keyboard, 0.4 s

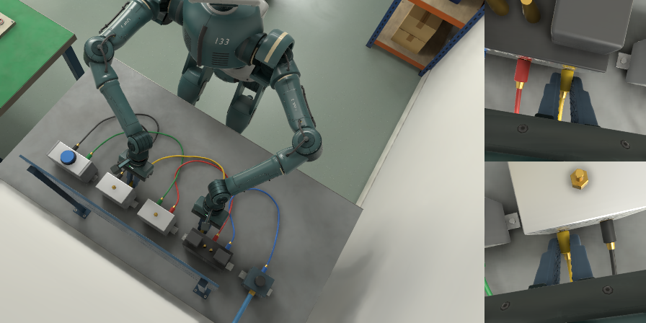R -258 1340 400, -23 91 -35, -85 -1 53, 13. L -6 1339 244, -22 90 -37, -85 2 53, 14. Base. Camera 1392, 9 94 34, 100 -9 0

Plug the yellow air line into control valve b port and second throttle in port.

R> a3 f1 s3 x13 L> a2 s4 x13
